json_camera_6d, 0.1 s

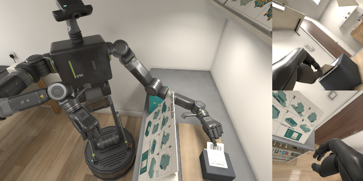R -179 188 592, 1 84 54, 84 29 -46, 12, tips 15 33 124, 23 60 125, 6 60 125, -10 40 66, -22 39 60. L 394 265 711, 23 93 -28, 12 26 96, 0, tips 15 -41 124, 17 -51 125, 6 -44 64, -10 -41 57, -22 -41 52. Base. Camera 1606, -4 -77 -64
{"right": {"position": [-0.179, 0.188, 0.592], "rotation": [0.546, -0.458, 0.701, 0.837, 0.291, -0.462], "gripper": 0.012, "thumb": [0.015, 0.033, 0.124], "index": [0.023, 0.060, 0.125], "middle": [0.006, 0.060, 0.125], "ring": [-0.010, 0.040, 0.066], "little": [-0.022, 0.039, 0.060]}, "left": {"position": [0.394, 0.265, 0.711], "rotation": [-0.966, 0.254, 0.056, 0.124, 0.262, 0.957], "gripper": 0.000, "thumb": [0.015, -0.041, 0.124], "index": [0.017, -0.051, 0.125], "middle": [0.006, -0.044, 0.064], "ring": [-0.010, -0.041, 0.057], "little": [-0.022, -0.041, 0.052]}, "base": [0.000, 0.000, 0.000]}

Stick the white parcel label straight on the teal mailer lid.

{"right": {"position": [-0.179, 0.188, 0.592], "rotation": [0.547, -0.457, 0.701, 0.837, 0.291, -0.463], "gripper": 0.012, "thumb": [0.015, 0.033, 0.124], "index": [0.023, 0.060, 0.125], "middle": [0.006, 0.061, 0.125], "ring": [-0.010, 0.040, 0.066], "little": [-0.021, 0.039, 0.060]}, "left": {"position": [0.393, 0.248, 0.703], "rotation": [-0.965, 0.254, 0.057, 0.125, 0.263, 0.957], "gripper": 0.000, "thumb": [0.016, -0.045, 0.122], "index": [0.018, -0.045, 0.123], "middle": [0.006, -0.045, 0.063], "ring": [-0.010, -0.042, 0.057], "little": [-0.022, -0.041, 0.051]}, "base": [0.000, 0.000, 0.000]}
